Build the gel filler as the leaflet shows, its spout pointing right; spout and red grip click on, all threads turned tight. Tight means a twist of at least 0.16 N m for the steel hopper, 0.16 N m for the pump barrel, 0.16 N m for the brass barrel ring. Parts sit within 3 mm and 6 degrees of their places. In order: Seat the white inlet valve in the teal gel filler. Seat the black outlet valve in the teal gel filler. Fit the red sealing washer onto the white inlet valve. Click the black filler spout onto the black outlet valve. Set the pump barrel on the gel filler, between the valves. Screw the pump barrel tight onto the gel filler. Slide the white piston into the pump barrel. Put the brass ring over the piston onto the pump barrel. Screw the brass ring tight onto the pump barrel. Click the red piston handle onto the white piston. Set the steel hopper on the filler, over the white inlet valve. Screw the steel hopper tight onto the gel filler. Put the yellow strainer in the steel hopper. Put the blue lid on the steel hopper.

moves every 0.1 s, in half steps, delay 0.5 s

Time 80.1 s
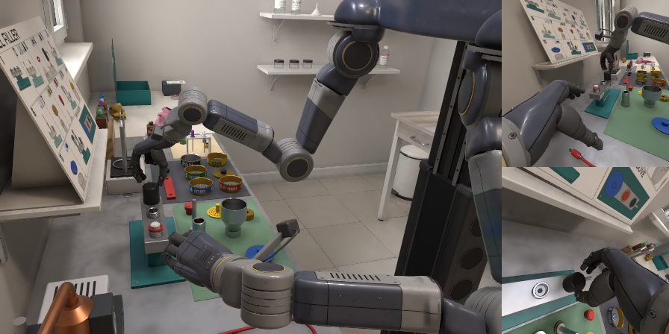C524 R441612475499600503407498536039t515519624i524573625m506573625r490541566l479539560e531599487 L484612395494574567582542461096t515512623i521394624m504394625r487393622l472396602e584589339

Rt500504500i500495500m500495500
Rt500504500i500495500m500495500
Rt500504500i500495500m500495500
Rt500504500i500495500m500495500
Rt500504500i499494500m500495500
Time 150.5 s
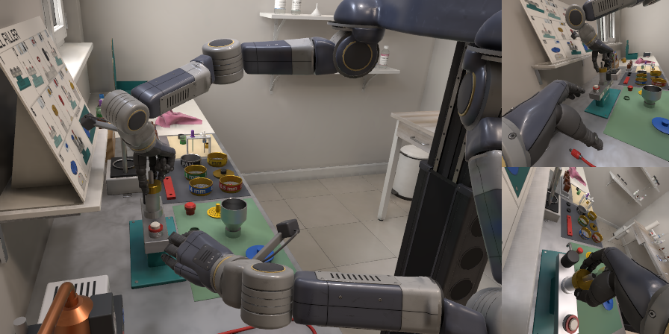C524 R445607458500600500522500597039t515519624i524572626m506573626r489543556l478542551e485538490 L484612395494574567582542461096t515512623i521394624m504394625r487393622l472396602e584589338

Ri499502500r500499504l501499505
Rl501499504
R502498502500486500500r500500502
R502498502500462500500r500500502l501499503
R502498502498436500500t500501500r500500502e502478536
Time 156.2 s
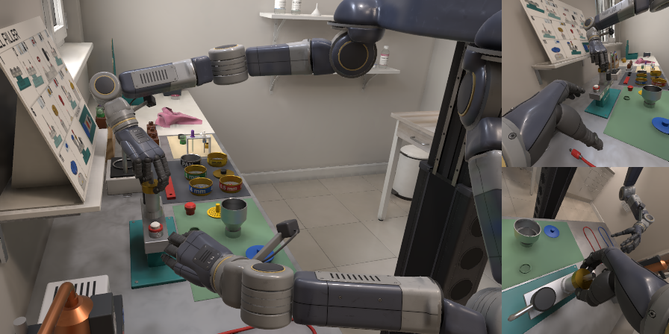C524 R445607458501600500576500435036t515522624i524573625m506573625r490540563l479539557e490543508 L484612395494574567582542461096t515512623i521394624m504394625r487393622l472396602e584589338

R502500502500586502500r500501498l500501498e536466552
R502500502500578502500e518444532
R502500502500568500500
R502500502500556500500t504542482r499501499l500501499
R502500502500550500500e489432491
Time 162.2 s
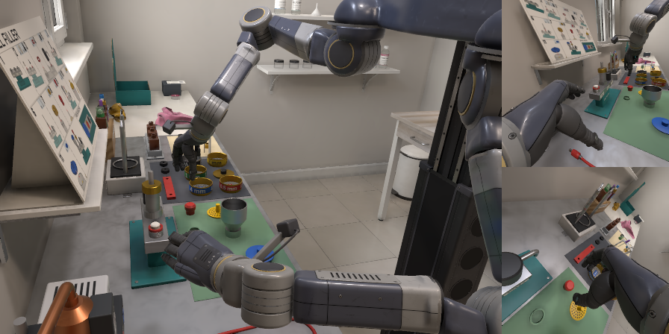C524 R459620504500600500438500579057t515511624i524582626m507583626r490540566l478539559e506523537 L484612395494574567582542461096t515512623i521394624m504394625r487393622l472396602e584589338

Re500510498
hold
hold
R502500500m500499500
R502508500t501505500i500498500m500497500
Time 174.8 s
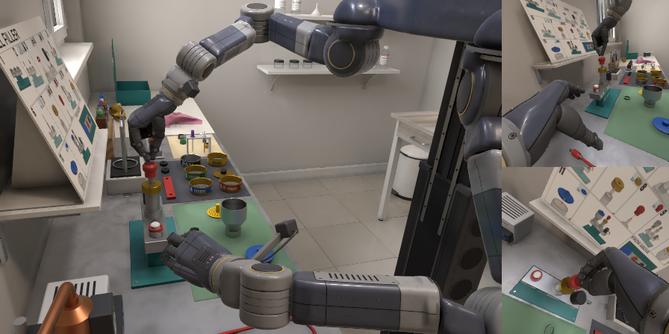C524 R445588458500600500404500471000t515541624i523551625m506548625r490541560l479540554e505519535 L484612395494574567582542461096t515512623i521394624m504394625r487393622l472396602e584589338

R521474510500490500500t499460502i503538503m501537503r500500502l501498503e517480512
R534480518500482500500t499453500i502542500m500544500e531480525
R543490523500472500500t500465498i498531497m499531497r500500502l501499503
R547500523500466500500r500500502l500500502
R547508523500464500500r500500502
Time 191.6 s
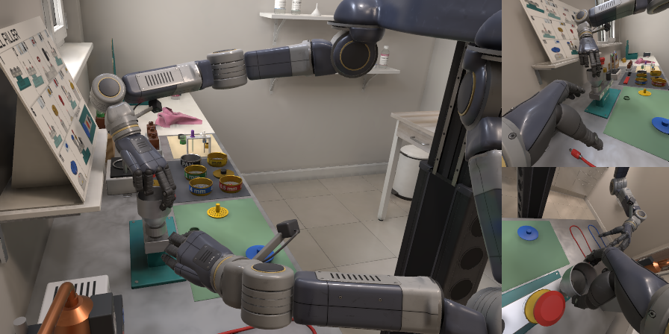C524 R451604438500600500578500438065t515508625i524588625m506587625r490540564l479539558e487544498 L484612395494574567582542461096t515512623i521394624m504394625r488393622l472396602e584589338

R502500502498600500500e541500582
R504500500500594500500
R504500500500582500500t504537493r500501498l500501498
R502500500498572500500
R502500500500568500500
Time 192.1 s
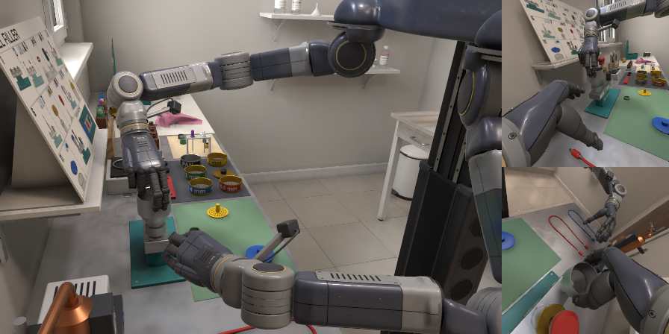C524 R451604438500600500543500410064t514508624i524587625m506587625r490540560l479539555e492548512 L484612395494574567582542461096t515512623i521394624m504394625r488393622l472396602e584589338

R504500500500568500500m500482497r499501499l500501499
R504500500500568498500
R504500500500570498500
R504500498500576500500
R504500498500582500500
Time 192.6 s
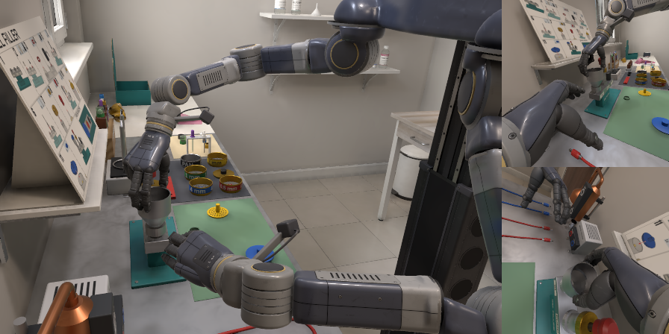C524 R451604438500600500462500407064t514508624i524587625m506587625r490541557l479540552e500544528 L484612395494574567582542461096t515512623i521394624m504394625r487393622l472396602e584588338

R502500498500590500500e471534439
R502500498500598500500e462524416
R502500498500604500500
R502500498502602500500t506537493r500501499l500501500
R502498498502588500500e480522410
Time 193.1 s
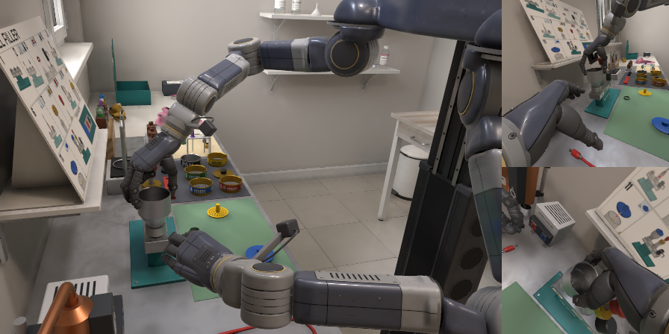C524 R452604438500600500413500450064t514508624i524587625m506587625r490542556l478541551e498542526 L484612395494574567582542461096t515512623i521394624m504394625r488393622l472396602e584588338

R502498498502570500500
R502498498502542500500
hold
hold
Rt505530495i498484499m500485497
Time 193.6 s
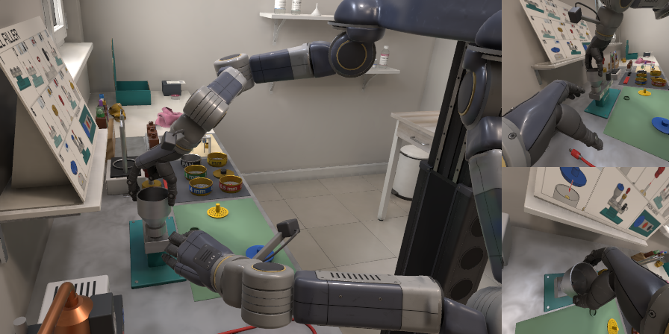C524 R452604438500600499407500538064t513508624i524587625m506587625r490542556l478541551e491550506 L484612395494574567582542461096t515512623i521394624m504394625r487393622l472396602e584589338

Rt502512499i499494500m500494499
Rt500499500i500501500m500501500
Rt500498500i500502500m500502500
Rt500497500i500503500m500503500
R504500500500500498500t501497500i500504500m500504500
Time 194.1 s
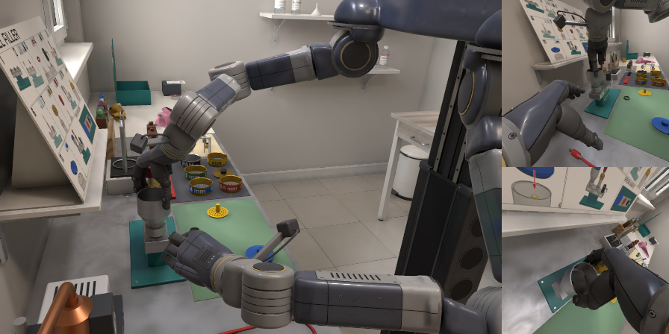C524 R452604438499600500425500566065t514507624i524587625m506587625r490543556l478542551e489552496 L484612395494574567582542461096t515512623i521394624m504394625r487393622l472396602e584588338

Rt501490500i500510500m501511500r500499502l500500502
Rt501492500i500506500r500498506l501498505
Rt501495500m501504500r500499504l501497505
Rm500498500r500499506l501498505
R502500502500498500500t501501500r500499505l500500503
R500498502500478500500r500499505l500500502e500490520
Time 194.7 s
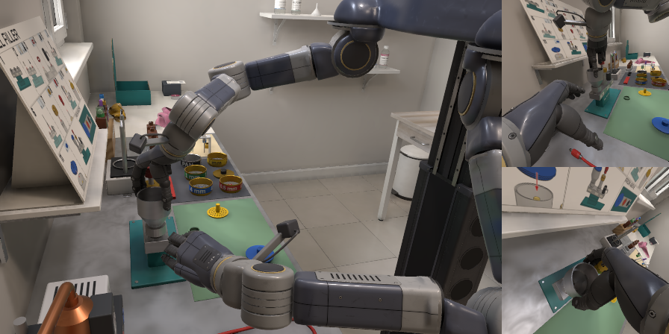C524 R452604437500600499425500566073t514503624i524592625m506592625r490543556l478542551e489552496 L484612395494574567582542461096t515512623i521394624m504394625r487393622l472396602e584588338

R500498502500450500500r500500502l500500502
R502498504500426500500r500500501e512480571
R502498504500408500500l501500501
R502498504500400500500e531478595
R502498502498398500500e534472587
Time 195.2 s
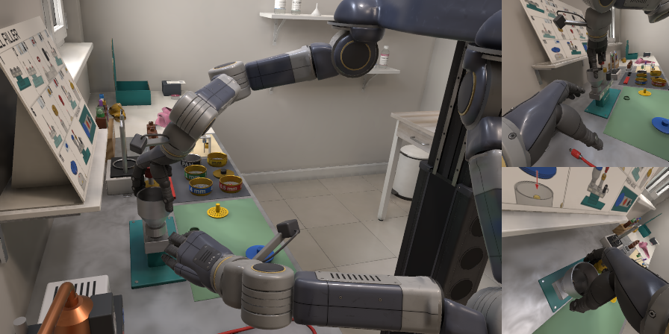C524 R452605437500600500423500564085t515497624i524597625m506597625r490540564l478540558e489552496 L484612395494574567582542461096t515512623i521394624m504394625r487393622l472396602e584589338

R502500502498404500500
R502500502498412500500e522456550
R502498500498420500500
R498496502498430500500
R498496502500434500500
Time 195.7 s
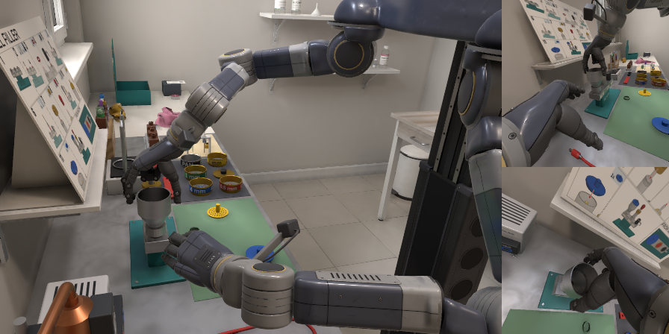C524 R452605438501600500402501480084t515497624i524597625m506597625r490540566l479539559e495545520 L484612395494574567582542461096t515512623i521394624m504394625r487393622l472396602e584589338

R500498500500436500500
R500498500498434500500
R502498498498432500500e500560482
R502498498500426502500e492566463
R502500500500414502500
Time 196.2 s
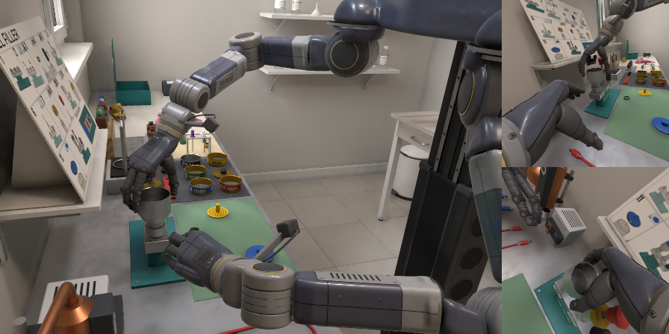C524 R452605438501600500436501423084t515497624i524597625m506597625r490540566l479539559e499537528 L484612395494574567582542461096t515512623i521394624m504394625r488393622l472396602e584589338

R502500500500406500500
R502500500500400500500e454486411
R502498500500402502500
R502496500500418502500
R504498502500440500500e476474428
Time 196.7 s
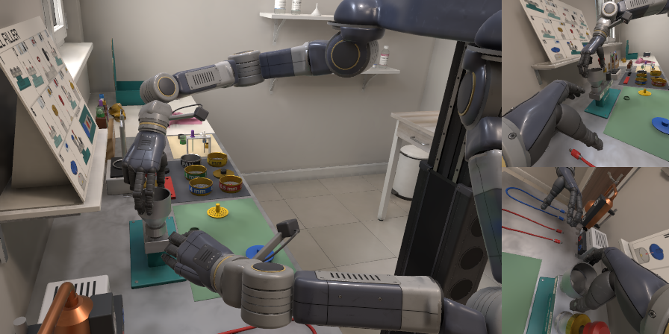C524 R451604438500600500497500400084t515497624i524597625m506597625r490540566l479539559e499548525 L484612395494574567582542461096t515512623i521394624m504394625r487393622l472396602e584589338

R502498504502470500500
hold
hold
hold
hold
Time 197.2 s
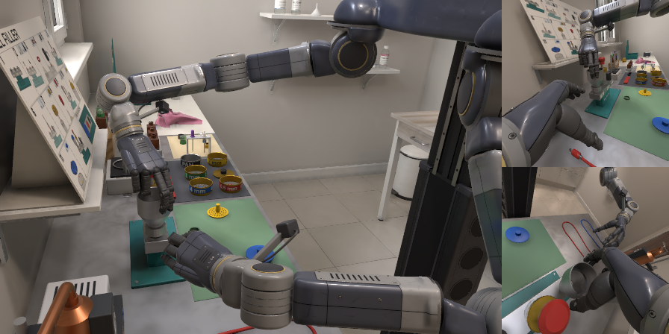C524 R451604437500600499573499432084t515497624i524597625m506597625r490540566l479539559e489547502 L484612395494574567582542461096t515512623i521394624m504394625r487393622l472396602e584589338

Rt500502500i500498500m500499500
Rt500506500i500495500m500495500
Ri500495500
Rt500505500i500495500m500495500
Rt500505500i500495500m500495500
Rt500505500i500495500m500495500
Rt500505500i500495500m500495500
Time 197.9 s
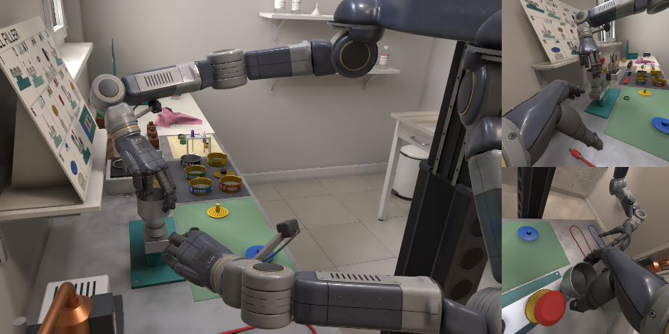C524 R451604438500600500578500438082t515498624i524595625m506596625r490540566l479539559e487544498 L484612395494574567582542461096t515512623i521394624m504394625r487393622l472396602e584589338

Rt500503500i500498500m500499500
Rt500517499i499492500m500493499r500500498l500500499
Rt501531497i499485500m500486498r500500497l500500497
Rt502537494i499481499m500482497
R502498500498518500500r500500497l501501497
R502500500500544500500t502537492i498479498m500481496r500500497
R502500502500570500500l501501498
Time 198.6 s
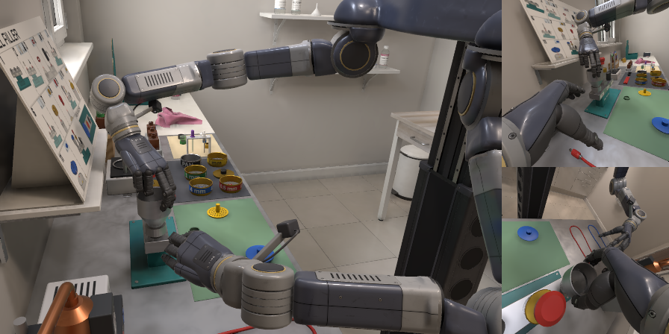C524 R451604438500600500578500438067t515506624i524588625m506588626r490540566l479539559e487544498 L484612395494574567582542461096t515512623i521394624m504394625r488393622l472396602e584589338

R504500502500590502500t503537492r500500497l500500498e537516592
R504500502500598502500
R502500500498598500500i498480498r500501497l500500498e539498576
R502500500498590500500
R502500500498580500500e519466542
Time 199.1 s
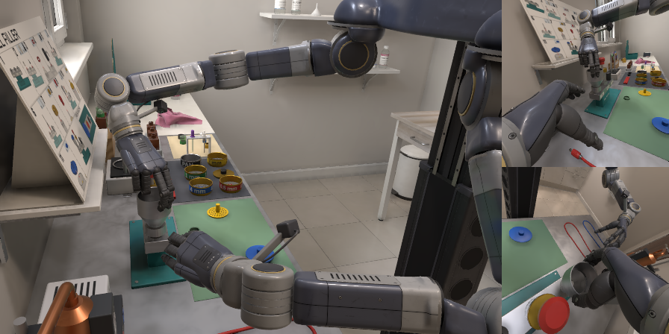C524 R451604438500600500567500426064t515508625i525587625m506588625r490540562l479540555e489546503 L484612395494574567582542461096t515512623i521394624m504394625r487393622l472396602e584589338

R502500500500572500500r500501498l500501498e509464525
R502500500500570498500
R504500500500568498500e496478500
R504500500500566500500r499502499
R504500498500570500500
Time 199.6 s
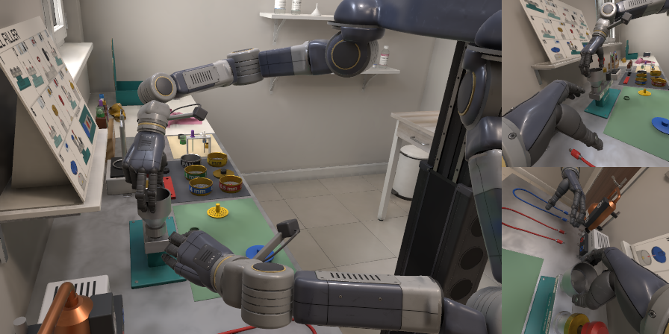C524 R451605438500600500487500401064t515508624i525587625m506587625r490541558l479541553e499546525 L484612395494574567582542461096t515512623i521394624m504394625r488393622l472396602e584589338

R502500498500578500500
R502500498500584500500
R502500498500592500500e468530435
R502500498500600500500
R500500498500604500500t505538492i497480498e465526403
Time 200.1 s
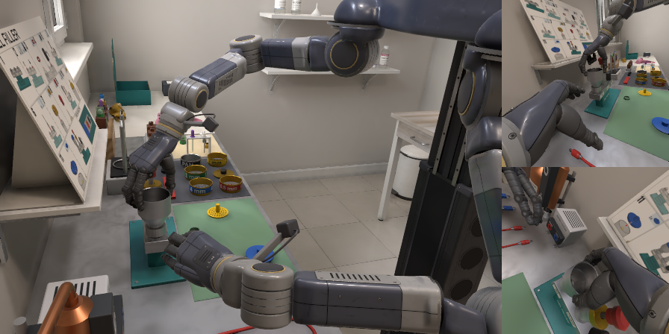C524 R452605438500600500429500430064t515508624i525587625m506587625r490542556l478542551e499539528 L484612395494574567582542461096t515512623i521394624m504394625r487393622l472396602e584589338

R500498498502600500500
R502498498502586500500
R502498500502564500500e489510435
R502498500500534500500
R502498500500512500500
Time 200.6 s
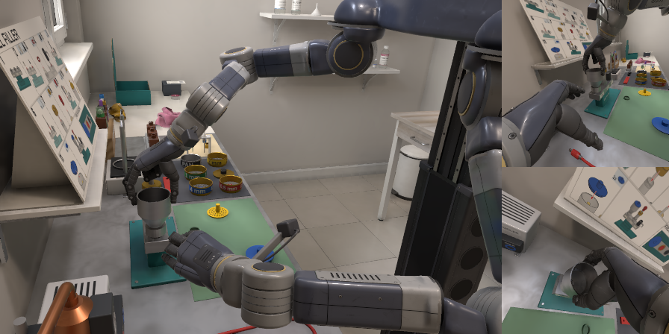C524 R452605438500600499401500514064t514508624i524587625m506587625r490543556l478542551e491548510 L484612395494574567582542461096t515512623i521394624m504394625r487393622l472396602e584589338

hold
hold
Rt504527496i499486499m500487498
Rt501508500i500496500m500496500
Rt500499500i500501500m500501500
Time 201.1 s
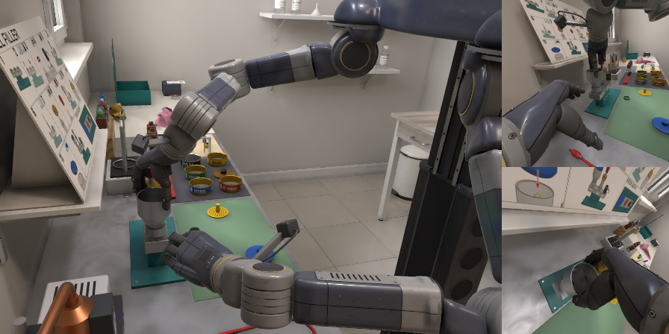C524 R452605437499600499424500565064t514508624i523587625m506587625r490543556l478542551e489551497 L484612395494574567582542461096t515512623i521394624m504394625r487393622l472396602e584589338

Rt500498500i500502500m500502500
Rt500497500i500503500m500503500
Rt501496500i500504500m500504500
Rt501489500i500510500m500511500r500499502l500499501
Rt501492500i500507500m501508500r500498506l501498505
Rt500496500i500503500m501503500r500498505l500499504
Rr500499507l501499506
R502500502500494500500t500501500m500498500
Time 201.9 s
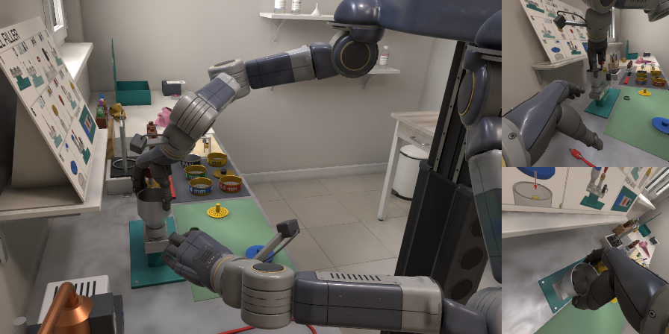C524 R451605437499600499425500566070t514505624i523589625m506590625r490543556l478542551e489551496 L484612395494574567582542461096t515512623i521394624m504394625r487393622l472396602e584589338

R502500502500472500500t500501500r500499504l501499504
R502500502500446500500r500500502
R502498504500422500500e514480573
R502498504500406500500r500500501
R502498504500398500500e530474591
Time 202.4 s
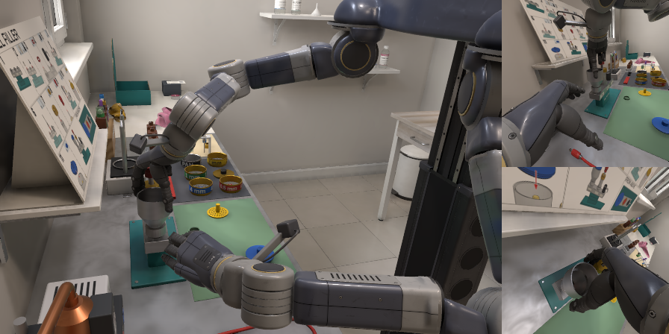C524 R452605437500600499425500566086t515496624i523597625m507597625r490541563l478540557e489551496 L484612395494574567582542461096t515512623i521394624m504394625r487393622l472396602e584589338

R502500502500400500500
R502500502500406500500e530466567
R502498500498412500500e520448548
R502496500498422500500
R500496502498432500500
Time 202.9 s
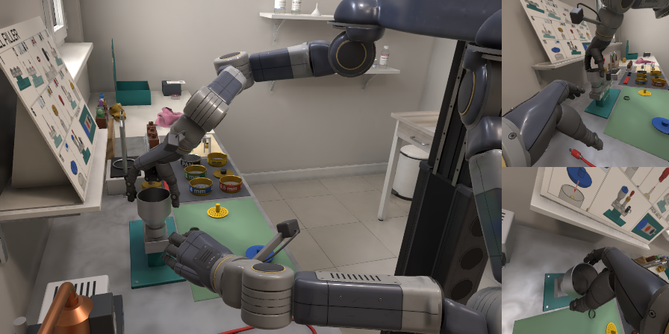C524 R452605437500600500401500515085t515497624i523597625m506597625r490541566l479539559e492548511 L484612395494574567582543461096t515512623i521394624m504394625r488393622l472396602e584588338

R498498502498438500500
R498498502500438500500
R500498500500436500500
R502498498498434500500e500564480
R502498498498428500500e494570464
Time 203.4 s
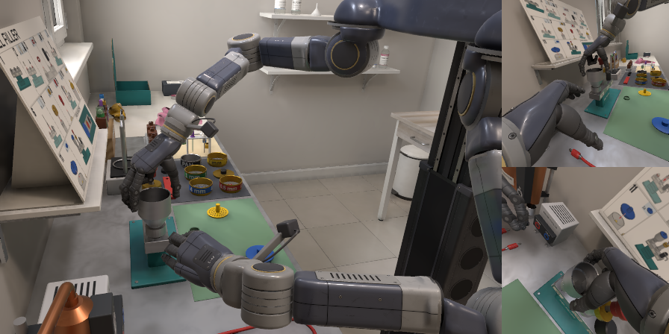C524 R452605438500600501425500434085t515497624i523597625m506597625r490540566l479539559e498537527 L484612395494574567582542461096t515512623i521394624m504394625r487393622l472396602e584589338

R502500502500416500500
R502500500500404502500
R502500498500400502500e453490409
R504500500500404502500
R502496500500418502500
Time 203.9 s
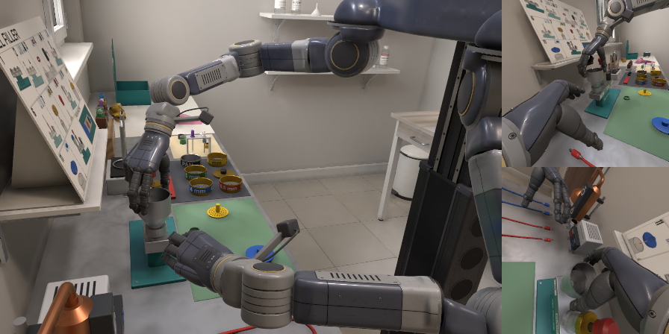C524 R451605438500600500475500403085t515497624i523597625m506597625r490540566l479539559e499544527 L484612395494574567582542461096t515512623i521394624m504394625r488393622l472396602e584589338

R502496502502440500500
R502498502502468500500
hold
hold
hold
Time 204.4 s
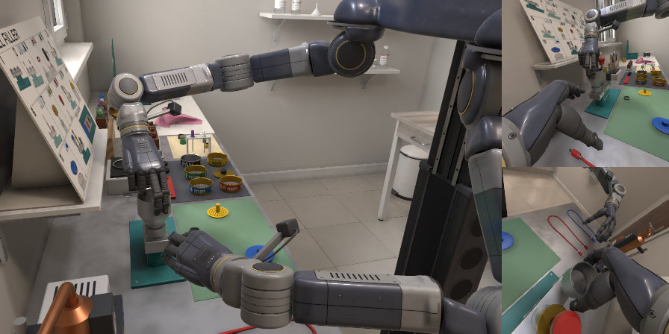C524 R451605438500600499558499419085t515497624i523597625m506597625r490540566l479539559e491548507 L484612395494574567582542461096t515512623i521394624m504394625r487393622l472396602e584588338

hold
R502500502
R502500504
hold
hold
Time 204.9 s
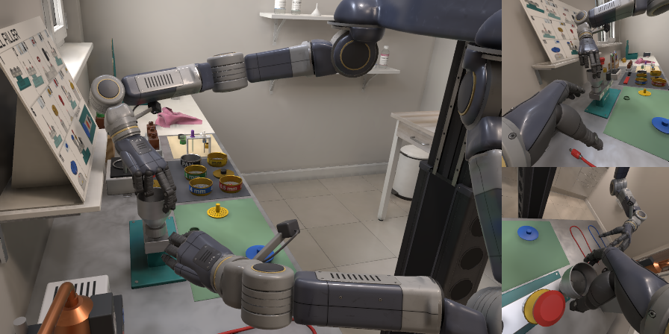C524 R451605437500600500579499438085t515497624i523597625m506597625r490540566l479539559e488546497 L484612395494574567582542461096t515512623i521394624m504394625r487393622l472396602e584588338

hold
Rt500505500i500495500m500495500
hold
Rt500505500i500495500m500495500
Rt500505500i500495500m500495500
Rt500505500i500495500m500495500
Rt500505500i500495500m500495500
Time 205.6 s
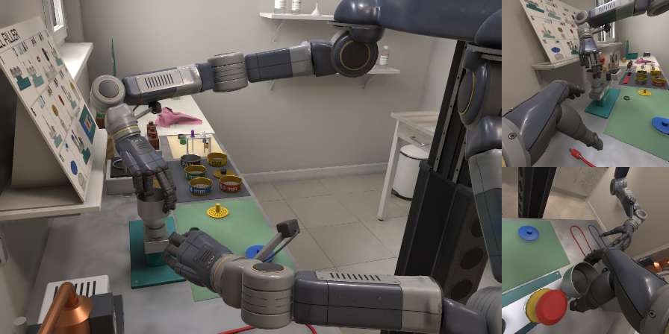C524 R451605438500600500579500438084t515497624i523596625m506597625r490540566l479539559e488546497 L484612395494574567582542461096t515512623i521394624m504394625r487393622l472396602e584588338

Rt500504500i501500500m500501500
Ri500498500m500498500
Rt501521499i499489500m500490499r500500498l500501498
Rt502537494i498479499m500480497r500500497l501500497
R502498500500508500500t503546489i498475498m499476495l501500497
R502498500500534500500r500500497l501501497e508504535
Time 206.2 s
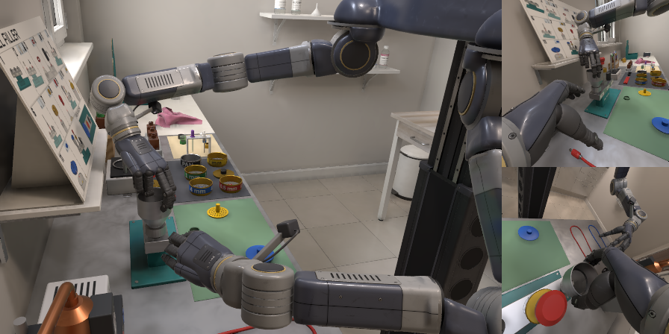C524 R451605438500600500579500438068t515506624i524589625m506589625r490540566l479539559e488546497 L484612395494574567582542461096t515512623i521394624m504394625r487393622l472396602e584588338

R502500502500560502500t503546487i498475496m499476494r500500497l501500498
R502500502500584502500t503546487m500476494l500500498e534518591
R502500502498600500500r500500497l500500498
R502500502498602500500e544506586
R502500502500596500500i498475497r500501497l500501498
R502500502500584500500
R502500500500576500500
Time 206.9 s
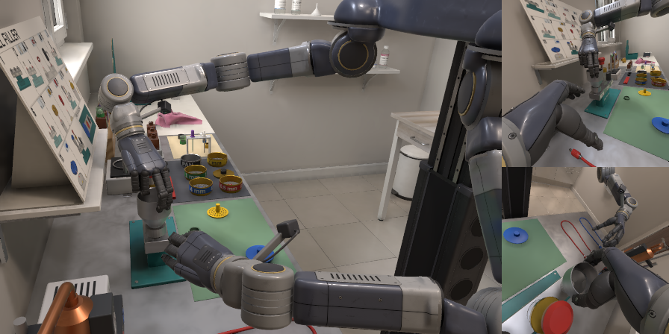C524 R451605438500600500561500421063t515509625i524587625m506587625r490540562l479540555e490548506 L484612395494574567582542461096t515512623i521394624m504394625r487393622l472396602e584589338

R502500500500572500500i497475497r500501498l500501499
R502500502500568500500
R502500502500568500500
R502500500500568500500r500501499l500501499
R502500500500576500500
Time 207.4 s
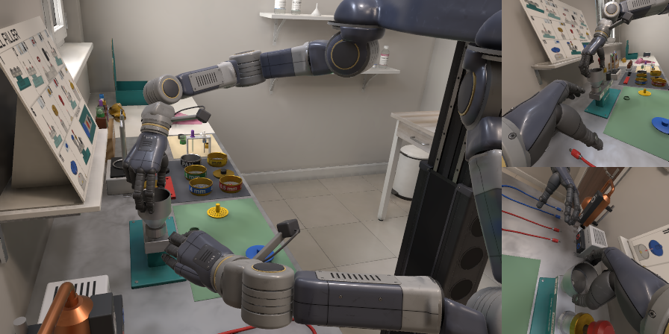C524 R452605438500600500477500403063t515509625i525587625m506587625r490541558l478540553e500548527 L484612395494574567582542461096t515512623i521394624m504394625r487393622l472396602e584589338

R500500500500586500500
R500500500500596500500
R500500500500604500500e464528415
R500498500500602500500
R500498500500590500500e474518412
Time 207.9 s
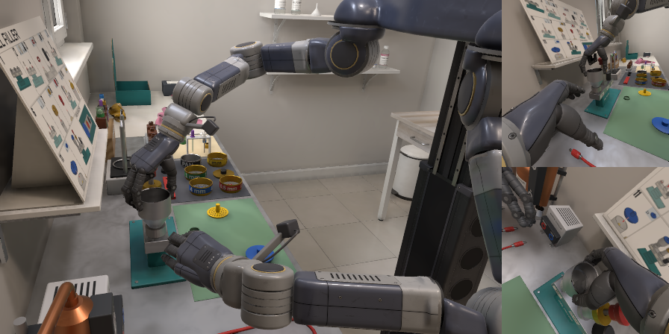C524 R452605438500600500422500437063t515509624i524587625m506587625r490542556l478542551e500544528 L484612395494574567582542461096t515512623i521394624m504394625r487393622l472396602e584589338

R500498502500576500500
R502498502500562500500t507547487r499501500
R502498502500546500500
hold
R505498506502508500500t515546488
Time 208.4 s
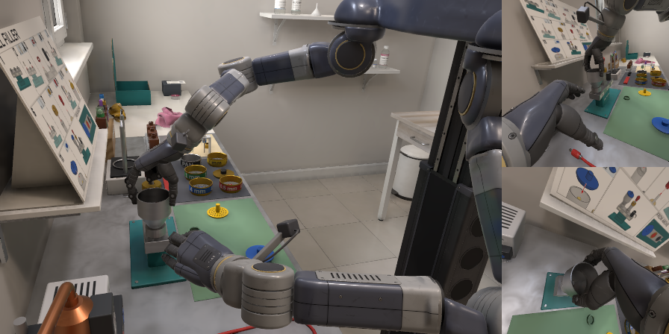C524 R452605438500600499402500522063t514508624i524586625m506587625r490542556l478542551e493553510 L484612395494574567582542461096t515512623i521394624m504394625r487393622l472396602e584588338

R505498506
R505498506500504498500t518546487m497474494
Rt512529496i496486499m498484498
Rt502505500i499498500m500497500
Rt499499500i500501500m500501500
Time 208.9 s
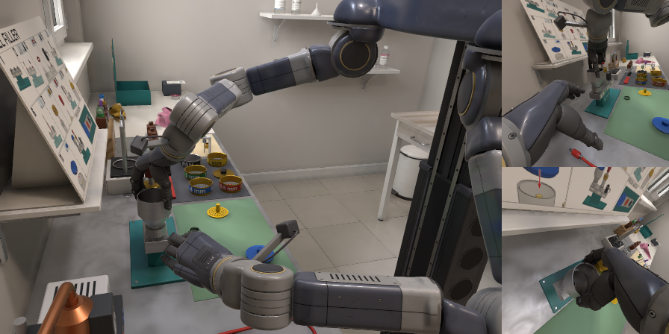C524 R451605437499600499424500565062t507509624i526585625m508588625r489543556l478542551e490556496 L484612395494574567582542461096t515512623i521394624m504394625r487393622l472396602e584588338

Rt499498500i500502500m500502500
Rt500497500i500503500m500503500
Rt501494499i499505500m499506500r500499501l500499501
Rt504487499i498513500m499513500r500500503l501497503
Rt506491500i498510500m498509500r500499504l501497504
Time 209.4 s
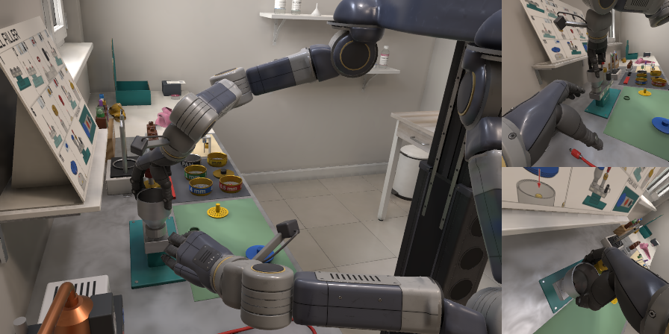C524 R451605437499600500424500565064t507508624i526586625m509589625r489543556l478542551e490556496 L484612395494574567582542461096t515512623i521394624m504394625r488393622l472396602e584589338

Rt506496501i498503500m498503500r501497505l500500504
Rt504501501i499497500m499496500r500498506l501500503
R502492502i499497500e496490498
R500480502m500497500r500501503l500500502e494484499
R500464502t501501500r500500502l500500502e494484499
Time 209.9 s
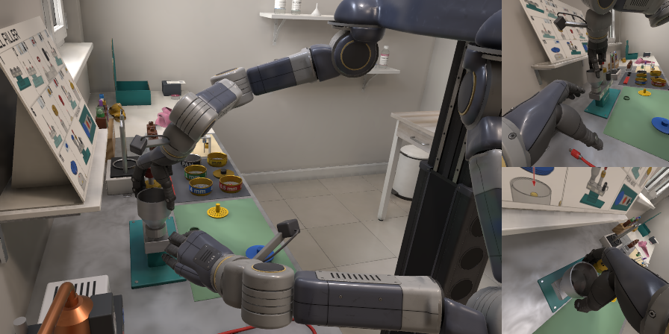C524 R452605438500600500425500566080t508500623i526594626m508596626r490542557l478541552e490556496 L484612395494574567582542461096t515512623i521394624m504394625r487393622l472396602e584588338

R502444502e490472499
R504428504l500500501e484444502
R507420511500502500500l501500501e483420512
R511426527500504500500e489412527
R520450550500506500500e499420542
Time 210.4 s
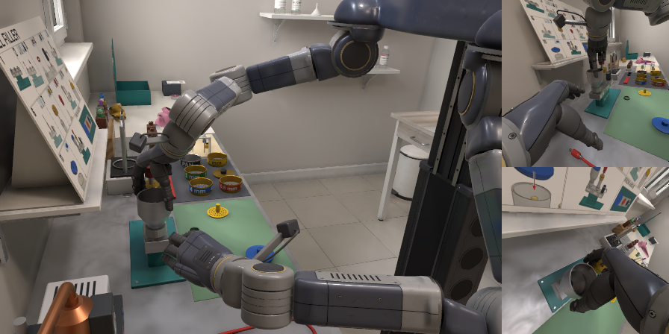C524 R452603438500600500425500566085t514496624i524596626m507597626r490540564l479540557e490554496 L484612395494574567582542461096t515512623i521394624m504394625r487393622l472396602e584588338

R528476567500508500500l500499501e511438561
R533502581500510498500e522442568
R536522588500512498500e528438571
R538538590500512500500e532458565
R536542585500512500500e533486565
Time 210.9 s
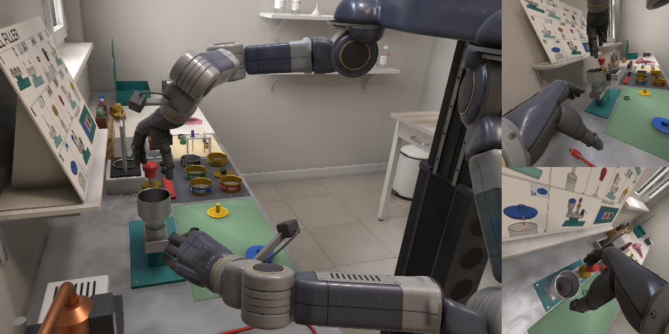C524 R453585440500600500426500567084t515497624i524596626m507597626r490540566l479540559e486538499 L484612395494574567582543461096t515512623i521394624m504394625r487393622l472396602e584588338

R535548581500510498500e533510559
R535554579502510498500e535522560
R533558579502512500500e536522554
R531562575500512500500
R530560573500512500500
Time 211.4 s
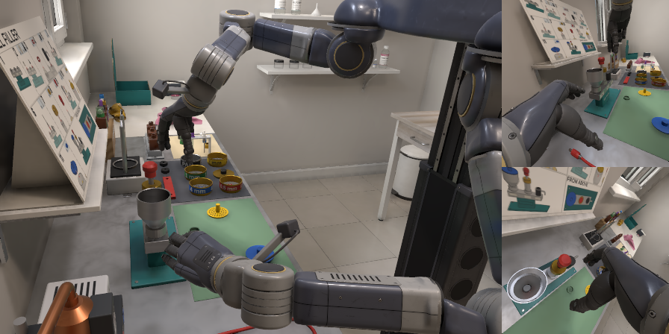C524 R461587462499600499433500574084t515497624i524596626m507597626r490540566l478539560e493522518 L484612395494574567582542461096t515512623i521394624m504394625r487393622l472396602e584589338

R530564571500512500500
R530568569500512500500
R530570567500512500500
R527570563502510500500
R524568556502510502500
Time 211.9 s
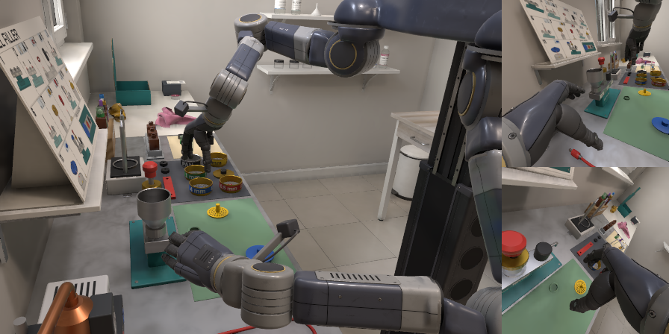C524 R470603484500600499441501581084t515497624i524596626m507597626r490540566l478539560e503527534 L484612395494574567582542461096t515512623i521394624m504394625r487393622l472396602e584589338

R521562544500508502500
R514554533500504500500e527540509
R508540517e525542507
R507524507
R504510502
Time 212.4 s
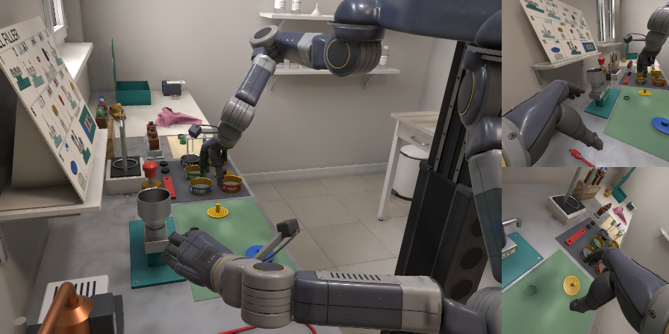C524 R478622503500600499451501587084t515497624i524596626m507597626r490540566l478539560e515536545 L484612395494574567582542461096t515512623i521394624m504394625r487393622l472396602e584589338

hold
hold
hold
hold
hold
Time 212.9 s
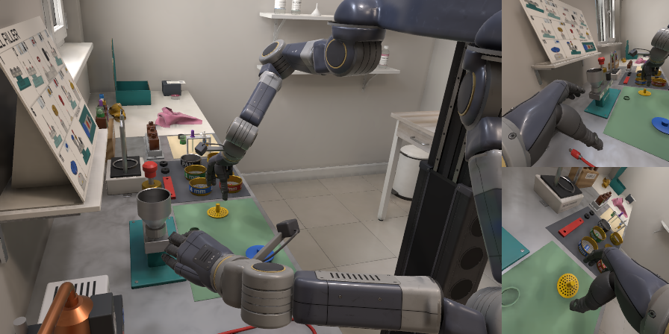C524 R481635511500600499454501589084t515497624i524596626m507597626r490540566l478539560e522545548 L484612395494574567582542461096t515512623i521394624m504394625r487393622l472396602e584589338

R502496500
hold
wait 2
R502514498t500508500i500494500m499494500
R502530498500502500500t500513500i500489500m499488500
R502542498t500513500i500489500m500488500e505540489
